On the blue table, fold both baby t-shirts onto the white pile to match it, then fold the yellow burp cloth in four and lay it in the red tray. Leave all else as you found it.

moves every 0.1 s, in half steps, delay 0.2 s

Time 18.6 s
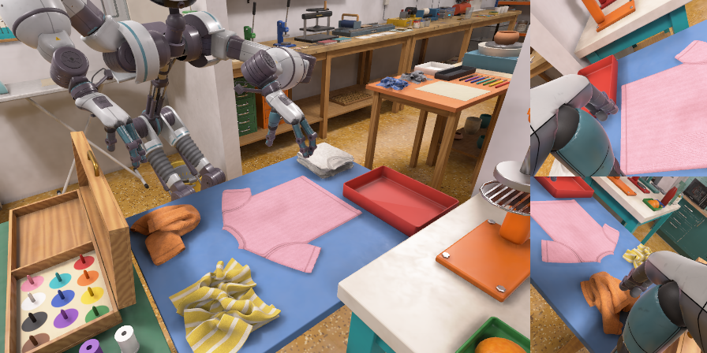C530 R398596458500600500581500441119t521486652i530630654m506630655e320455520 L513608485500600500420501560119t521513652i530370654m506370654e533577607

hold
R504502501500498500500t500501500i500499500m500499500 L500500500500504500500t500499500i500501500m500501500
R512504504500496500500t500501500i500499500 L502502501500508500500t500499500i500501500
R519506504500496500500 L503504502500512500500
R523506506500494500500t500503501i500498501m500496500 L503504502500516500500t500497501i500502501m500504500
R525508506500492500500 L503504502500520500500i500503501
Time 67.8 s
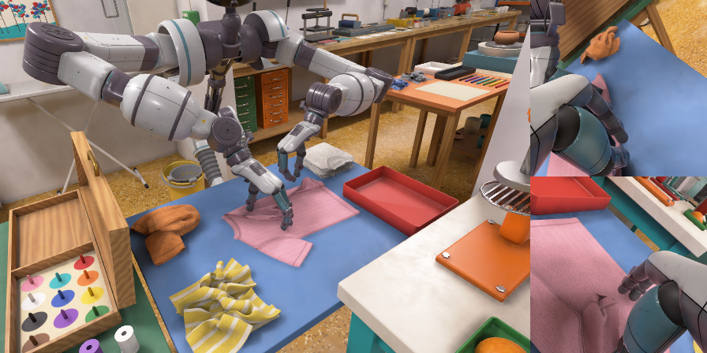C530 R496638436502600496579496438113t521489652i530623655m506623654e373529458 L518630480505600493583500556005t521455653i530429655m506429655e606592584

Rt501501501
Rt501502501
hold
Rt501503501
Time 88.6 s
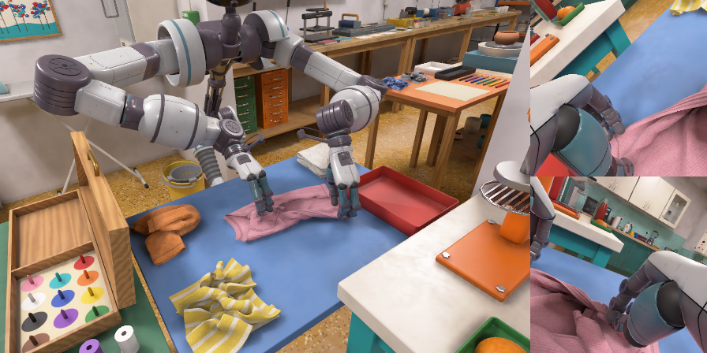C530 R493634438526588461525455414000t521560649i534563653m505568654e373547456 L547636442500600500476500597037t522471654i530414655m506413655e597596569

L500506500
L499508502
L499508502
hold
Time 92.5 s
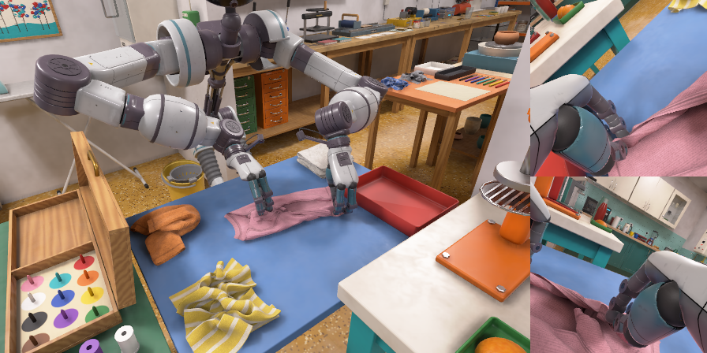C530 R493634438526588461525455414000t521560649i534563653m505568654e373547456 L547637444500600499476501597000t523447650i533430654m506431653e597597571

L503480507496498495500
L504472508492496494500
L506474512487492491500
L507478517482490487500
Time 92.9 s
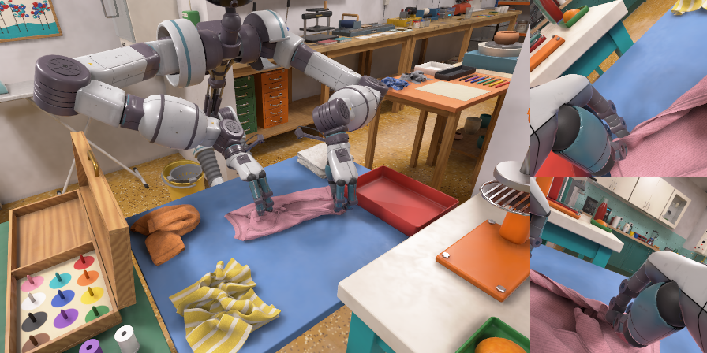C530 R493634438526588461525455414000t521560649i534563653m505568654e373547456 L548634445503600496474504597000t523447650i533430654m506431653e598597571

L506482519481490489500i496522490
L505486521483492490500
L505492513489496492500
hold
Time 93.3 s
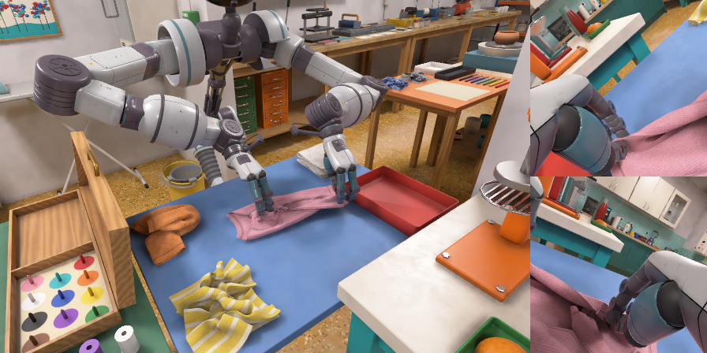C530 R493634438526588461525455414000t521560649i534563653m505568654e373547456 L549629448511598484469519593000t522447650i531429654m506431653e600598576

hold
L498500499
Le502492497
hold
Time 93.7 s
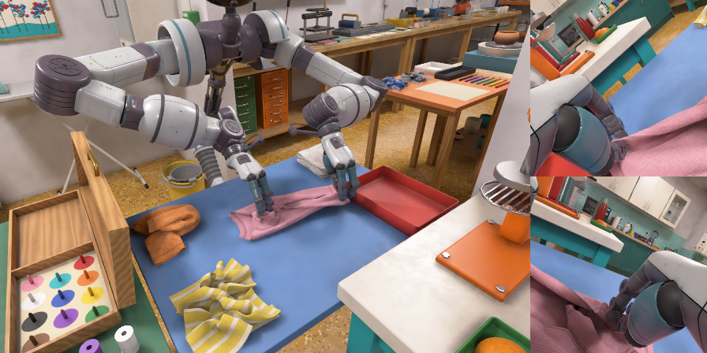C530 R493634438526588461525455414000t521560649i534563653m505568654e373547456 L550629449513597481468523592000t521447650i530429654m506431653e601599578

hold
hold
hold
L499504502492502494500
L497508505484504488500
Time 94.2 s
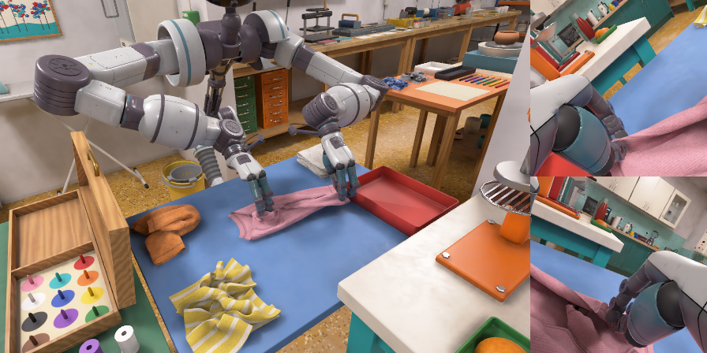C530 R493634438526588461525455414000t521560649i534563653m505568654e373547456 L550629449513597481468523592000t521447650i530429654m506431653e601598578

L493512510480506483500
L494514513477508481500
L492516514477508481500
L490520517480506483500e501524533
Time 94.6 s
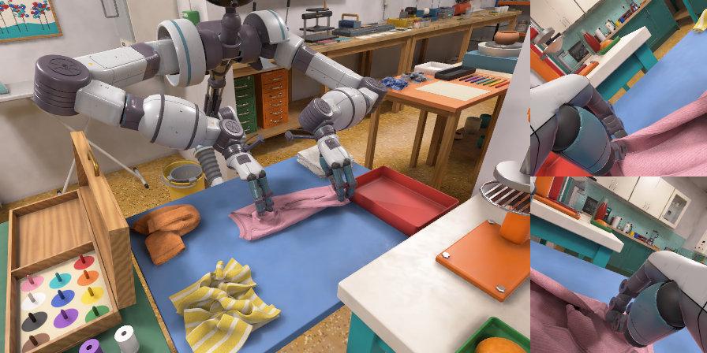C530 R493634438526588461525455414000t521560649i534563653m505568654e373547456 L549630450521593469474536590000t521446650i530429654m506431653e601601581

L489518519483506486500
L491518520488504489500
L494510513492502494500
hold
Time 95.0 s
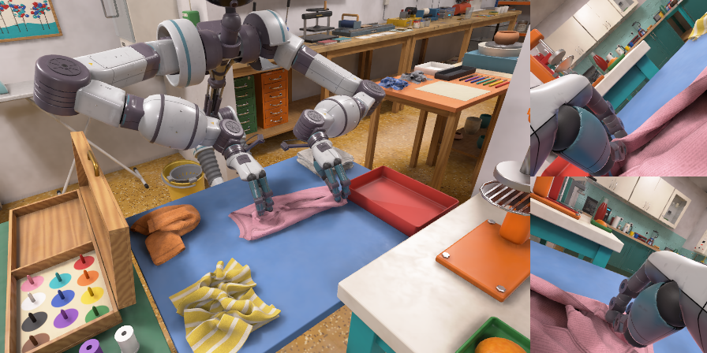C530 R493634438526588461525455414000t521560649i534563653m505568654e373547456 L548633453530585456483550585000t521446650i530429654m506431653e601606588

hold
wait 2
R501498498t504520490i495484492m501489495 L500498500t504479491i499519492m500507497
Rt503508497i495493497m501494498 L500498497t503482493i499517493m500505498
R501498496t501490503i497504500m501502500 L501498496t503488496i500513495m500503499
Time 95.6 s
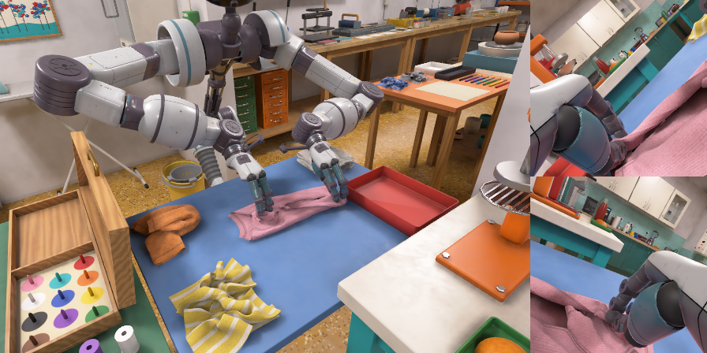C530 R493634438526588461525455414000t521560649i534563653m505568654e373547456 L547634454531583454484553584000t521446650i530429654m506431653e601608590

R501498496t502487504i499504501 L501498496t502501500i500505498m501499500
R501498496t502482504i500506500m501505500 L501498496t501510502i500498500m500496501
R500498497t503485504i499503501m500501500 L501498496t500510502i500499500m500497501
R501498496t500492501i499505500m500504500 L501498496t501512502i500494500m500494501
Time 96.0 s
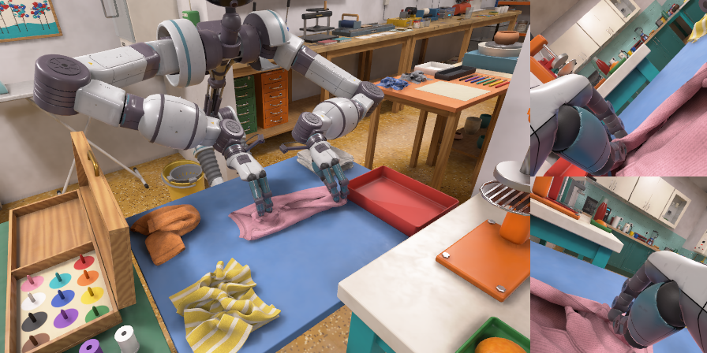C530 R493633437526588461525455414000t520555651i531568654m506570655e373547456 L547634453531583454484552584000t521447651i530429654m506430653e601608590

Rt500499500i499502500m500501500 L501496496t500506501i500497500m500497500
R502498497t499498499i500505500m500504500 Lt500505500i500495500m500496500
R502498497t500501499i500501500m500501500 L501498498t500501500i500498500
R501498496t500497500i500504500m500504500 L501498496t500503500i500496500m500496500
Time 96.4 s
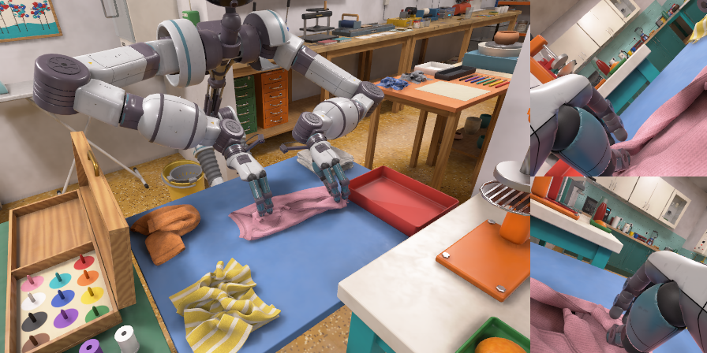C530 R493633437526588461525455414011t522541654i530573654m506573654e373546456 L547633452531583454484553584014t522460653i530425654m506425654e601608589

R500498497t500499500i500502500m500502500 Li500498500m500498500
R500498497t500495500i500505500m500505500 L501498496t500504500i500496500m500496500
R502498497t500495500i500505500m500505500
L500498497
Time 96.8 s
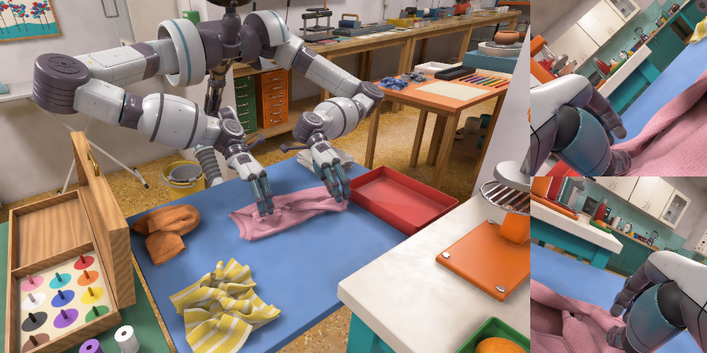C530 R493633436526588461525455414016t521540653i530576654m506577654e373546456 L547633452531583454484552584020t521462653i530421654m506421654e601608589

hold
hold
hold
R497492505 L498492506
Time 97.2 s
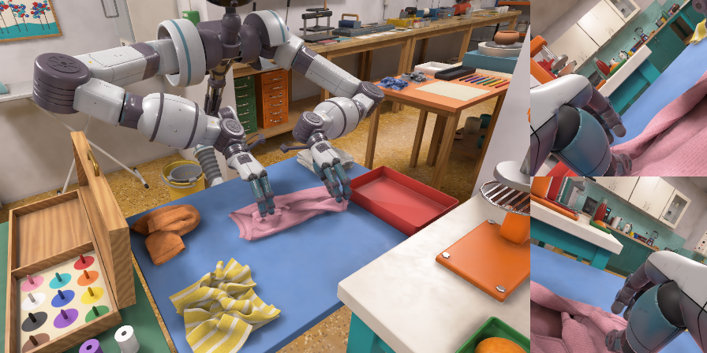C530 R494632435526588461525455414025t521535653i530581655m506581654e373546456 L547632451531583454484552584026t521465653i530419654m506419654e601608588

R494482508 L495482511
R491472513 L490472515e508486499
R490468515 L488468516e508482499
R490464515 L487468518
R490466515 L488468516
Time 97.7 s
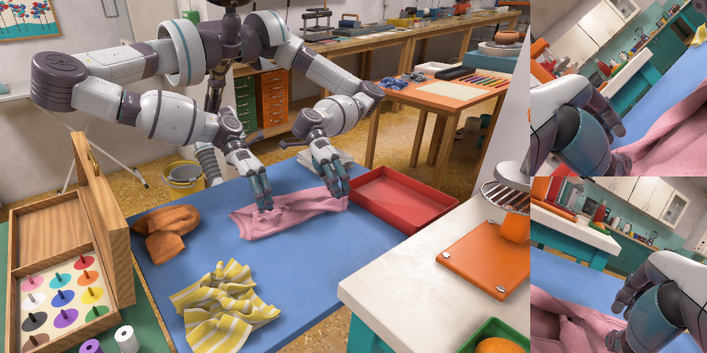C530 R493629437526588461525455414025t521535653i530581655m506581654e371545457 L546629453531583454484553584026t521465653i530419654m506419654e601607588

R491472513 L490474515
R493476510 L492478511
R497488505 L495488507
hold
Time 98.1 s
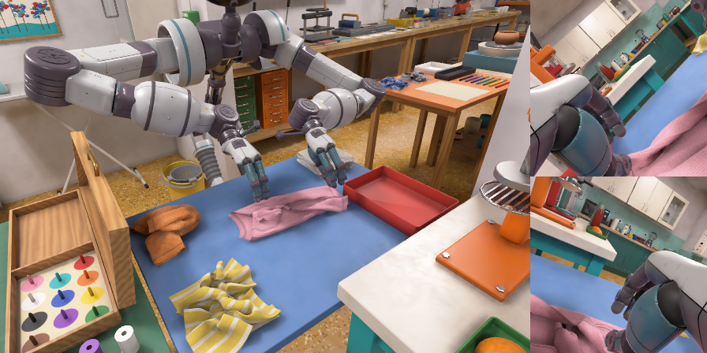C530 R491622440526588461525455414025t521535653i530581655m506581654e367542459 L544622457531583454484553583026t521465653i530419654m506419654e602604588

hold
L500502500
hold
R500500500502500501500t500498500i500501500m500501500 L500500497503502500500i500499500
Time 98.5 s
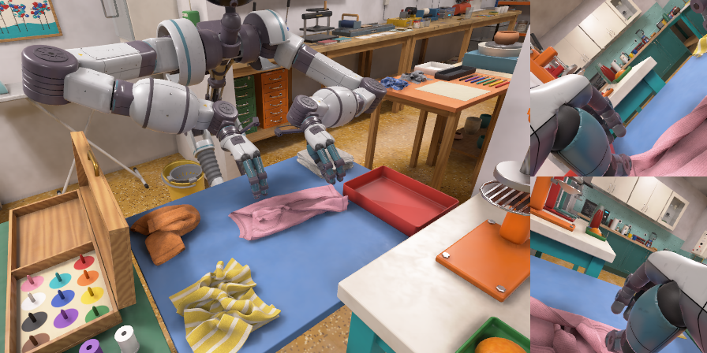C530 R490620441526588461525455414025t521535653i530581655m506581654e366541459 L543621457531583454484553584026t521465653i530419654m506419654e603604588

R502500497503498502500 L499498487507508500500t500496500i500501500m500501500
R502502494507496505500t500497500i500503500m500502500 L502496477510512500500t500499500i500500501
R501504491509494509500m500502500 L501494471513514502500t500499500i500500501e511464481
R501506491512492511500t500497500i500503500m500503500 L499494467516516502500t501491498i500506499m500504499e510458473
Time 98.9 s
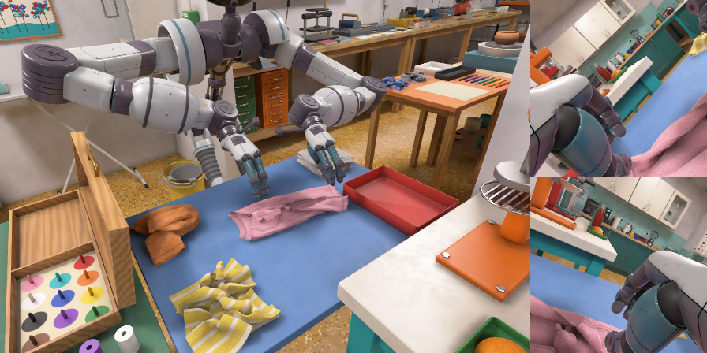C530 R490620440525589463526457414028t521534653i530582655m506582654e366541459 L543621456529585455487550586024t521464653i530419654m506419654e603603587

R501506491512492511500t500497500i500503500m500503500 L497496463519520501500t500500501i500503499m500501500e506456470
R501506491514492512500t500497500m500503500 L494496459520522502500t500498501i500504500m500503501e503456465
R501506491515492513500t500496500i500503500m500503500 L493494458522522503500t500496499i500504499m500501500e500452461
R501508491515490513500m500503500 L491496457522524503500t500499500i500499500m500501500e497452459
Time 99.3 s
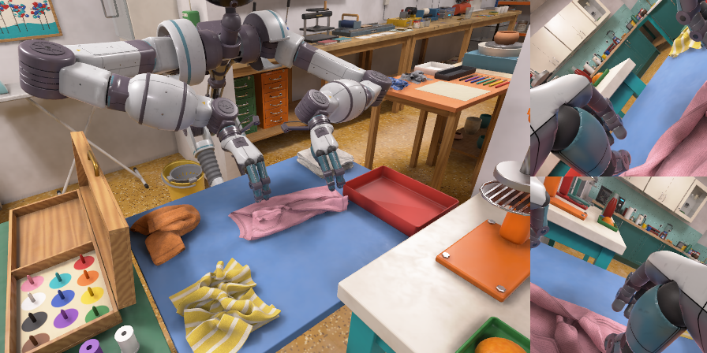C530 R490622439520594471534466412034t521531653i530586655m506586654e365538460 L542620449524590463499538592018t522460653i530422654m506422654e604595582

R501510491514490512500t500496500i500504500m500504500 L487496456521526505500t500499500i500502500m500503500e493456458
R500512493514490512500 L484500457521526505500t500498500i500501500m500501500e490458456
R500512493512492511500t500496500i500504500m500504500 L481502457520526507500t501486496i500509498m500505499
R500512493510492510500m500502500 L480504459519526508500t500499500i500501500m500502500
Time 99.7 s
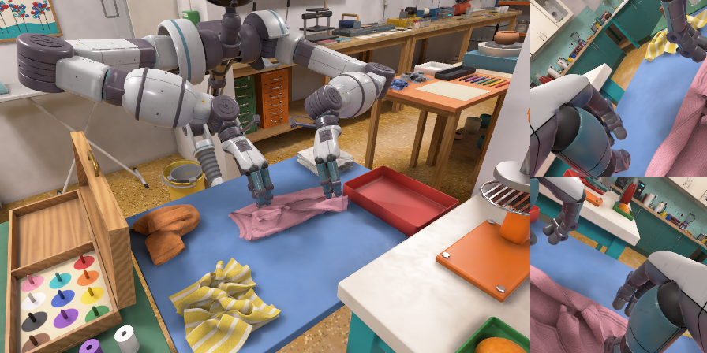C530 R490624438512598483543479412042t521527653i530589655m506590654e365534460 L540620440517595475515523596015t522459653i530424654m506424654e604585573

R501512496510492507500t501497500i500503500m500503500 L479508461517526510500i500498501m501500500
R501512496510492507500 L479510461517526510500t500498500i500501500m500502500
R499512494510492507500t500497500i500503500m500503500 L478512462516524509500t500503501i500499501m500501500
R499512494508492506500t500497500 L477512467514522508500i500500501m500499500
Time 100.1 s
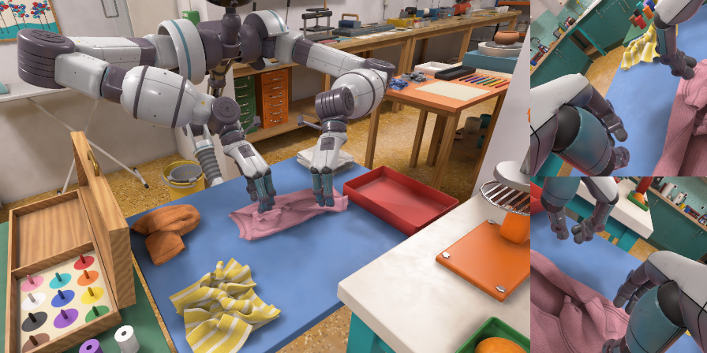C530 R490627437506599491549489414049t521523653i530593655m506593654e367532460 L535622432508599486532511594009t522456653i530426654m506426654e600578563

R498510496508494506500t500497500i500502500m500502500 L478512472513520506500t500496499i500503499m500501499
R500508497507494505500t500497500i500502500m500502500 L480510476511518505500t499501501i500501500m500501501e469494461
R501508498505496503500t500498500 L483510478509514504500t500497499i500503499m500501500
R501506498503498502500 L488508486506510502500t501491497i500507498m500503499
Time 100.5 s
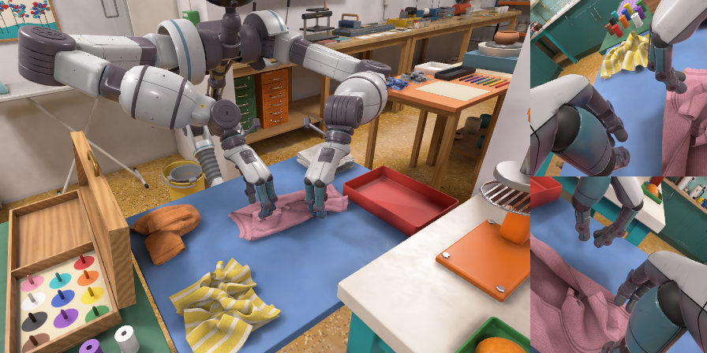C530 R490630436502600498554497416055t521520653i530596655m506596654e368530460 L530624425502600496547503588005t522454652i530428654m506427654e593577553

R498504499 L495504494t500501500i500499500m500501500
L498500499t500496499i500502499m500502499
Lt501491497i500505498m500503499
Lt501487495i500508497m500504498
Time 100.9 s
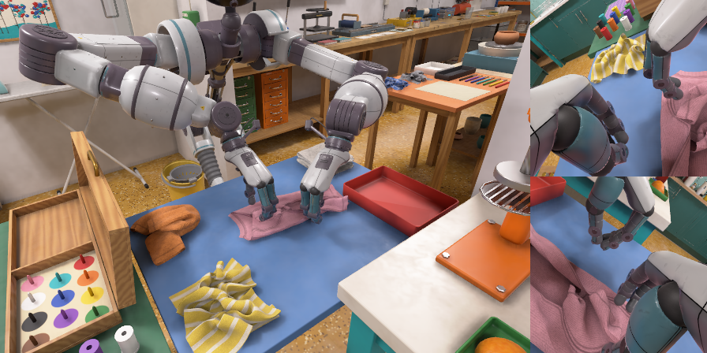C530 R490631436500600500555499417057t521519653i530597655m506597654e369529459 L528625423500600500552500585000t522451652i530431653m506429654e588577548

R500506500502500501500 Lt501491497i500505498m500503499
R500514500502498501500 Lt499509503i500494502m500497502
R502520501 Li500497502
R502520501
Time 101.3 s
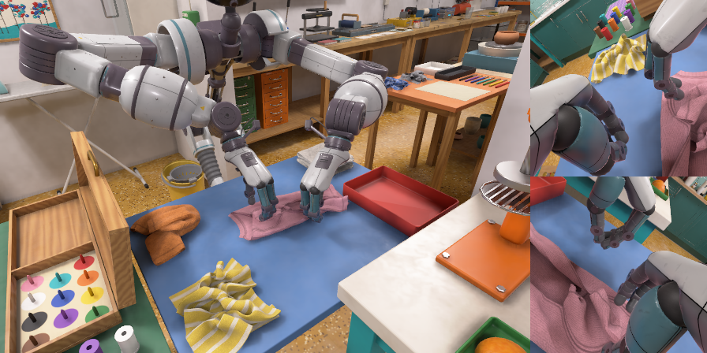C530 R490632436500600500555500417057t521519653i530597655m506597654e369529459 L528625423500600499552500585000t522446650i530432653m506433652e588577548

R500514500
hold
R500502500
hold
